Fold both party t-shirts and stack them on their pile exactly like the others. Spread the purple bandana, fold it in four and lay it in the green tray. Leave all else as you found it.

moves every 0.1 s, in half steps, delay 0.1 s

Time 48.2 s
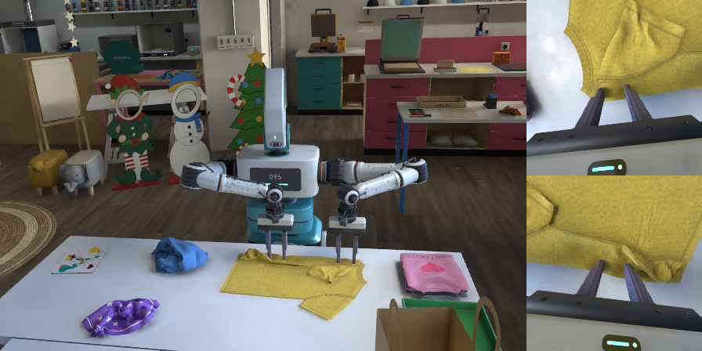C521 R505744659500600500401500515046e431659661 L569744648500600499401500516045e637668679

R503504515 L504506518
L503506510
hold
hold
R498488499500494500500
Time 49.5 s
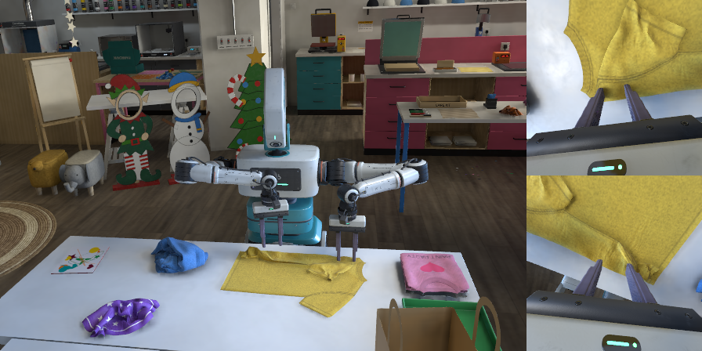C521 R500732662500600500401500484052e425655665 L570744651500600499401500516045e638669682

R475488503500468500500
R475488503500468500503
R475492503499468502500
R475494503499468502500
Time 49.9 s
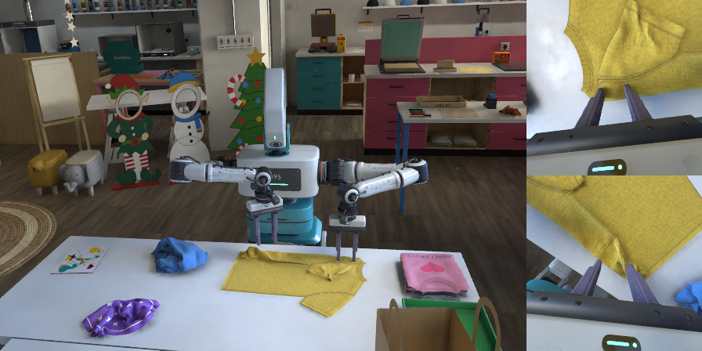C521 R494729662500600501408500460055e419655667 L570744651500600499401500516045e638669682

R476494504500468500500
R476494504502468501500
R476496504502468501503
R479498504500468500500
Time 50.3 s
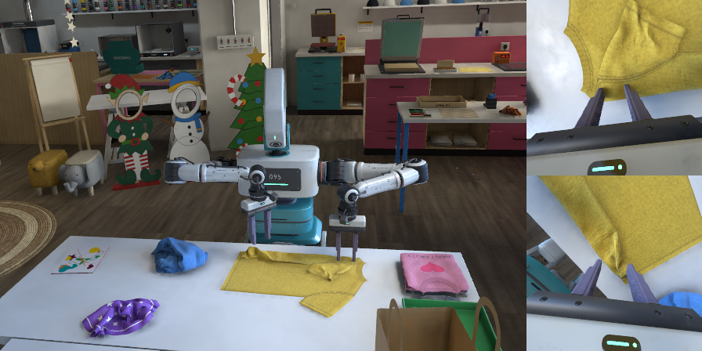C521 R489727663500600500421500439055e414657669 L570744651500600499401500516045e638669682

R481500505500468500500
R481500505500468500500
R483502505500468500500
R483504505500468500500
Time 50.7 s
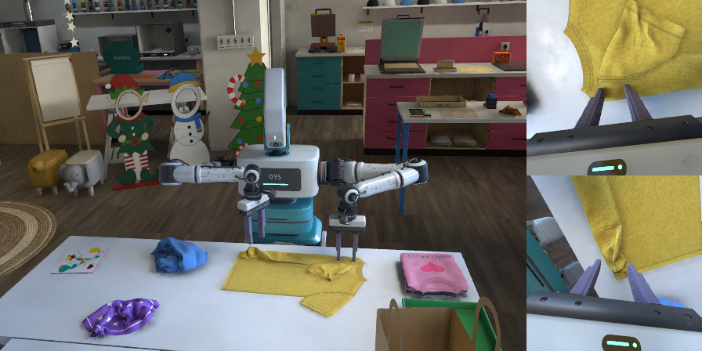C521 R484727664500600500439500421058e409659671 L570744651500600499401500516045e638669682

R482506506502468501500
R483510505502468501500e487506507
R486514505499468502500
R488516506499468502500
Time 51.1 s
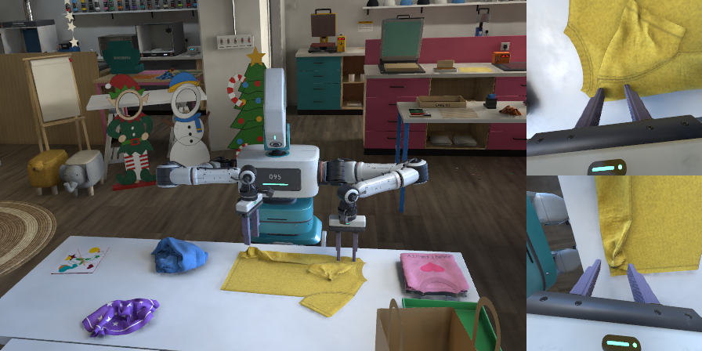C521 R480728666500600501461501408058e406661673 L570744651500600499401500516045e638669682

R489520504500470500500
R492534504500476500500
R495546503500486500500
R499544502500494500500
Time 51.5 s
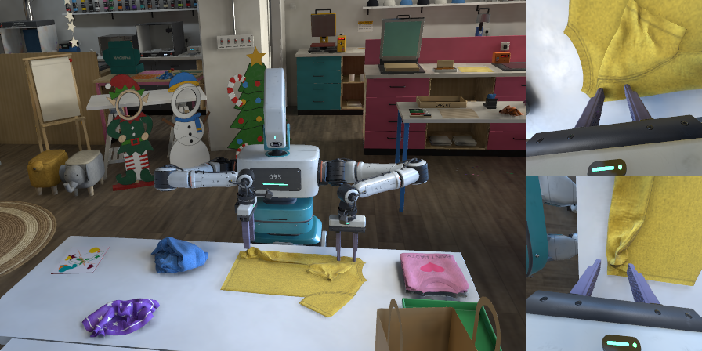C521 R478734667500600500482500402058e403665673 L570744651500600499401500516045e638669682

R500536500
R500520500
hold
hold
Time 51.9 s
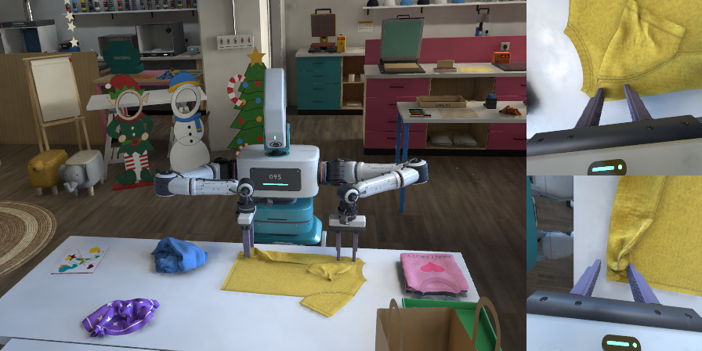C521 R478741667499600500485500401058e403670672 L570744651500600499401500516045e638669682

hold
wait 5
R496502499500500500487
R493502499500500500472
R494502501
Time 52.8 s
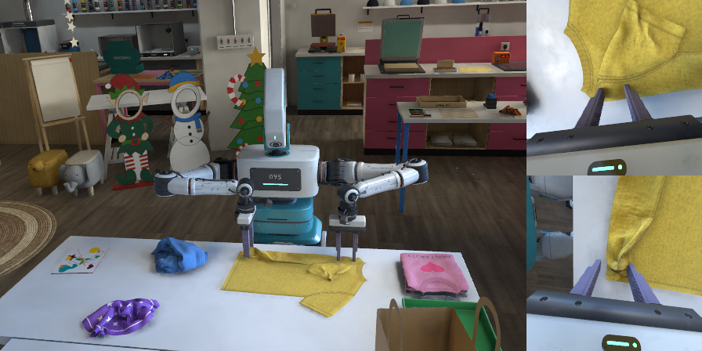C521 R477741667500600500484500401057e403670673 L570744651500600499401500516045e638669682

hold
hold
R500500500500500500490
R501500498500500500490
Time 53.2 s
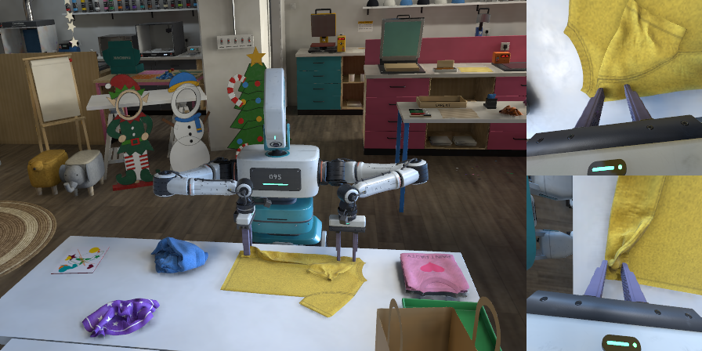C521 R477742667500600500484500401022e402670673 L570744651500600499401500516045e638669682

R501500498500500500493
hold
hold
hold
hold
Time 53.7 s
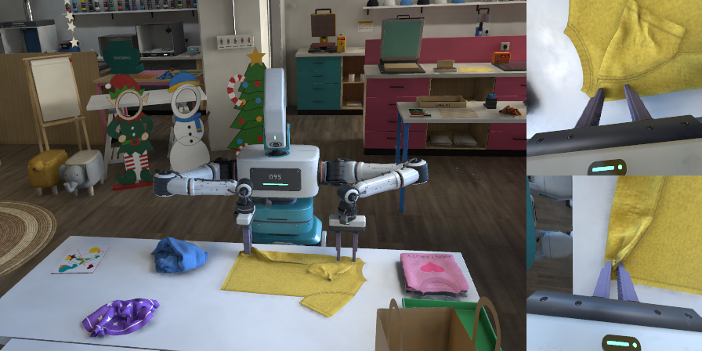C521 R477742667500600500484500401014e402670673 L570744651500600499401500516045e638669682

hold
R500500500500500500493
R500500500500500500493
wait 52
R497494500
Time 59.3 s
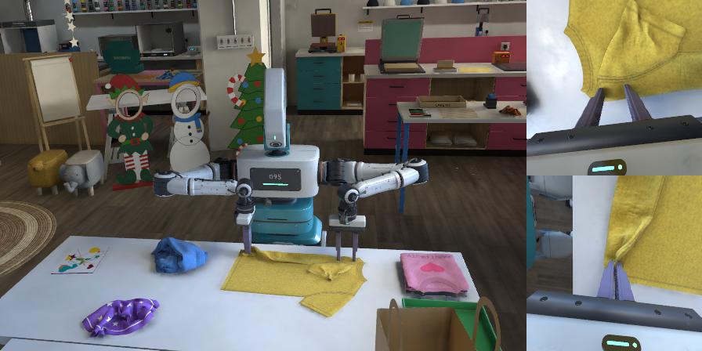C521 R477742667500600500485500401005e402670673 L570744651500600499401500516045e638669682

R495486503
R491476505
R489470507
R486466512
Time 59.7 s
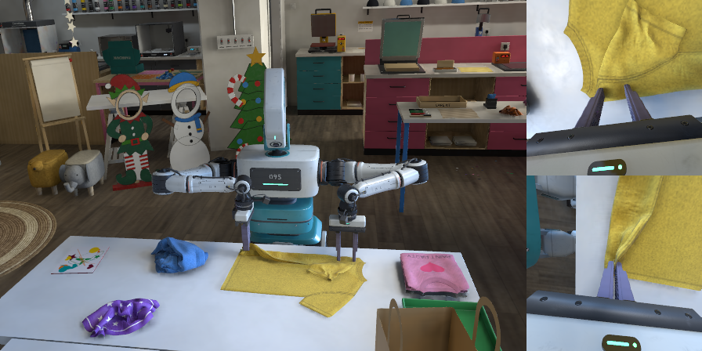C521 R475738668500600500484500401005e401669675 L570744651500600499401500516045e638669682

R485464513
R485466516
R486472517e486480517
R492480514
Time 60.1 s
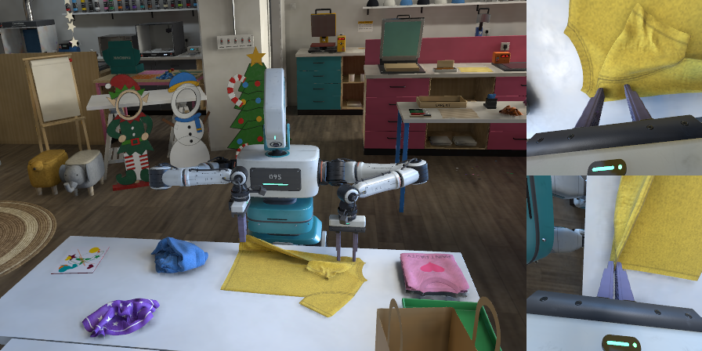C521 R472730671500600500485500401005e398665678 L570744651500600499401500516045e638669682

R494486511
R496494505502500501500
R499498502
hold
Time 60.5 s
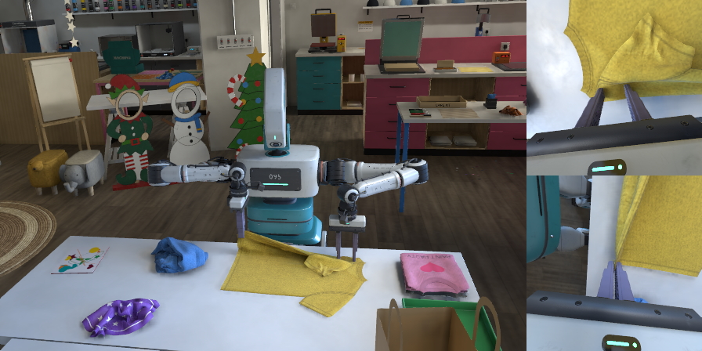C521 R471728673500600500485500401005e396662680 L570744651500600499401500516045e638669682

R500500500
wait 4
R500502497504500498500
R498502493508500499500
R496504489513500500500
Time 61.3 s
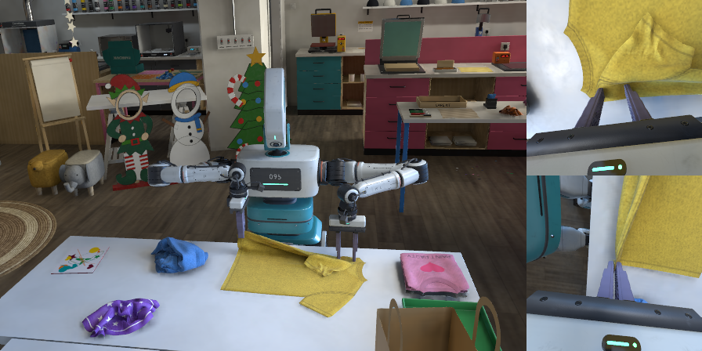C521 R471728673500600503485503401005e396663680 L570744651500600499401500516045e638669682

R497506488517500498500
R498508486520500498500
R498508483521500496500
R496510482521500496500
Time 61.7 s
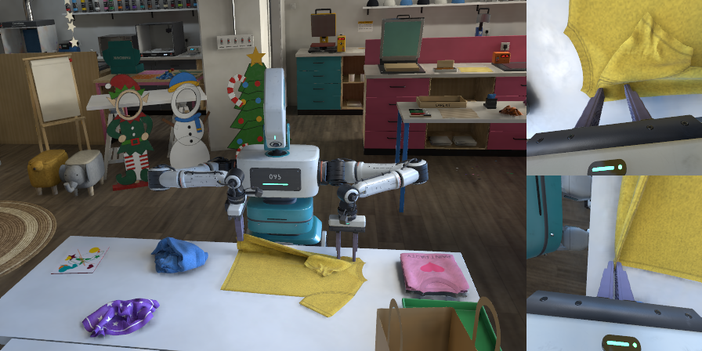C521 R470729670502599516485516402005e396666679 L570744651500600499401500516045e638669682

R495510483522500497500
R497510485522500497500
R498512486521500499500
R497514485520500498500
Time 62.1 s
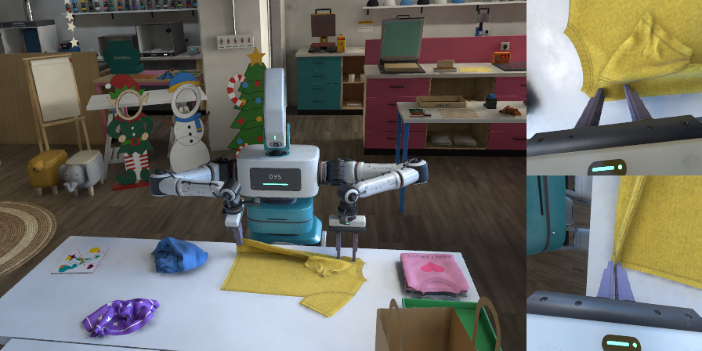C521 R469731666505594533486533407005e398671677 L570744651500600499401500516045e638669682

R497514485521500496500
R495514486522500497500
R497516488522500497500e517516485
R498518486521500499500
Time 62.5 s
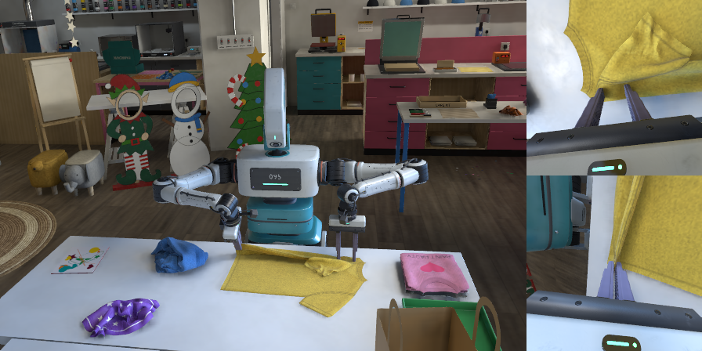C521 R468734663507587549487549414005e401676673 L570744651500600499401500516045e638669682

R498518486520500498500
R497518488520500498500
R497514490517500498500
R499512492514500498500
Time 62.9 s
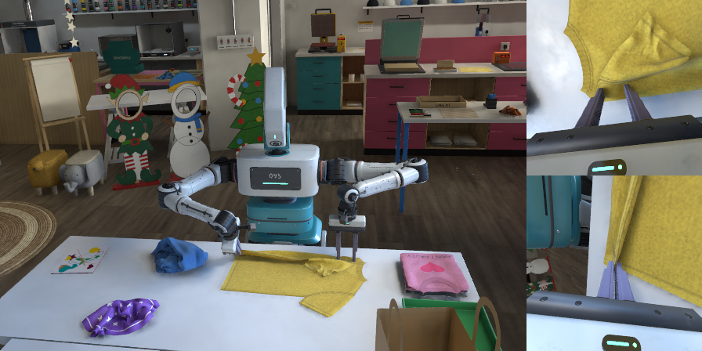C521 R468738660509578562488563423005e406681670 L570744651500600499401500516045e638669681

R499510494508500499500
hold
R498500499500500500500
hold
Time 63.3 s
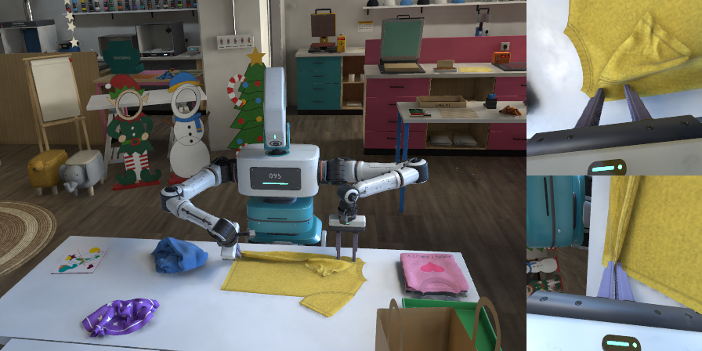C521 R468740660510574566488567427005e408683668 L570744651500600499401500516045e638669681

R501500498
hold
hold
R500500500500500500514
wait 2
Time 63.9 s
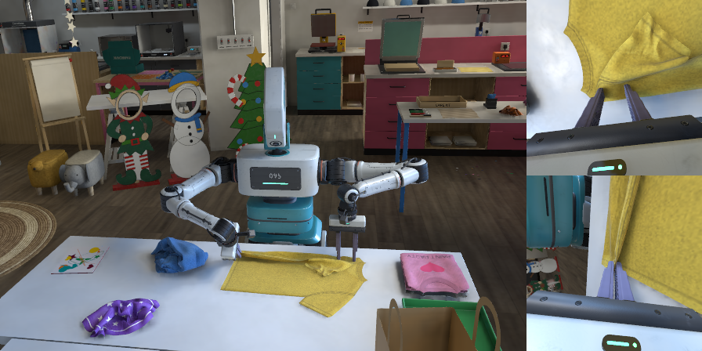C521 R468740659510574566488567427005e408683668 L570744651500600499401500516045e638669681

hold
hold
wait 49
R500498497
R499494489e507488495
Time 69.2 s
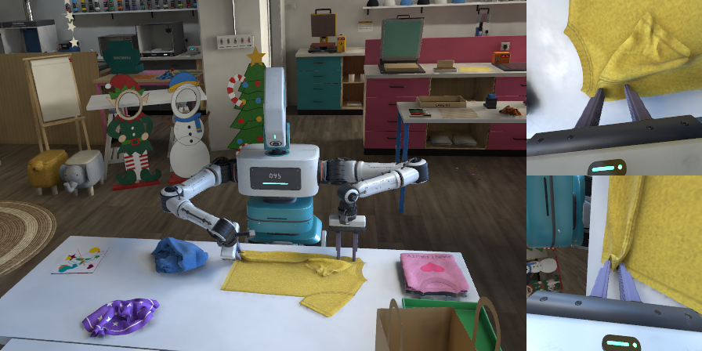C521 R468740659510574566488567427019e408683668 L570744651500600499401500516045e638669681

R497488478e512476491
R496482469496500502500e513470493
R494474465489500501503e509468495
R496468466480500502500
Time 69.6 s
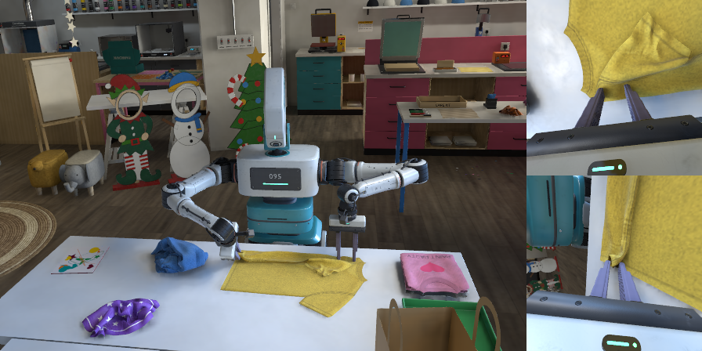C521 R467737655510575565488566426019e410679667 L570744651500600499401500516045e638669681

R496464466473500505504
R496462466471500505500
R496466466471500505500
R494474465472500503500
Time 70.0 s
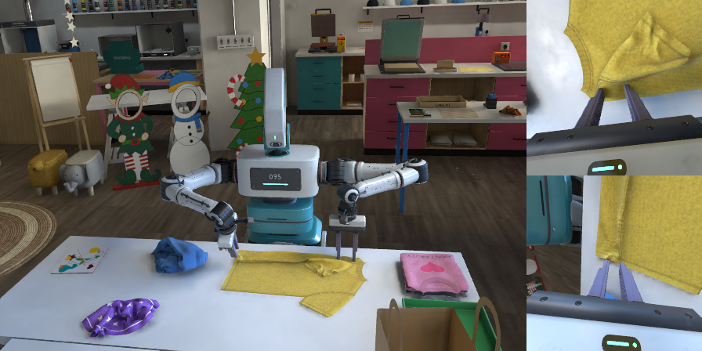C521 R466729647507586550486551415023e409671668 L570744651500600499401500516045e638669682

R494480462472500503500
R493486457471500505500
R493490454471500505500e495474509
R493492451472500503500
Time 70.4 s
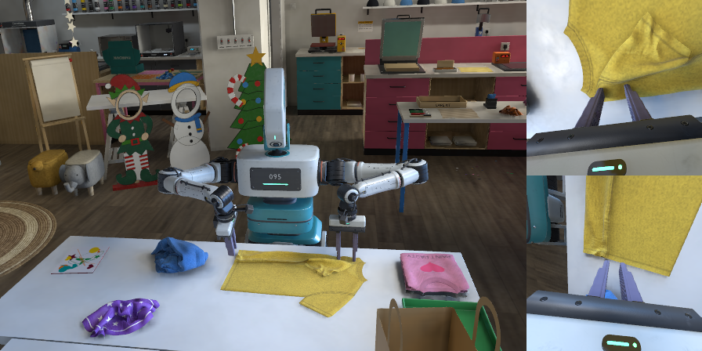C521 R464725639504595530485530406023e407666670 L570744651500600499401500516045e638669682

R492494448472500503500
R493498451475500503500
R493498457478500503500
R494498465483500502500
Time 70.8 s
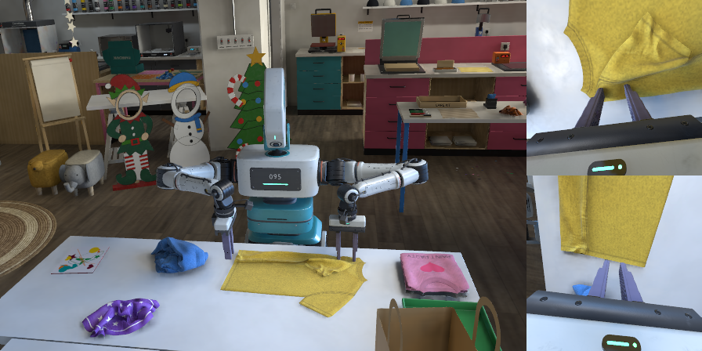C521 R462723628501600510484510402023e406662672 L570744651500600499401500516045e638669682

R496498476489500501500
hold
hold
R500504497499500502503 L500490503503502500500
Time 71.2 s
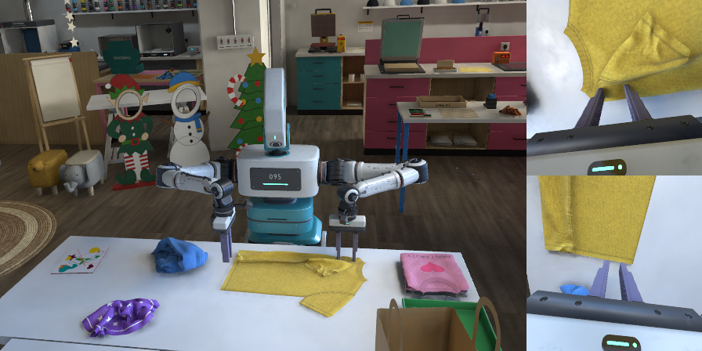C521 R461723623500600501485501401023e406662672 L570744651500600499401500516045e638669682

R499506492 L499472502503506500500
R497506488 L498456496501512498500
R495508486 L496448492501518498496
R496508489 L494456485500524500497
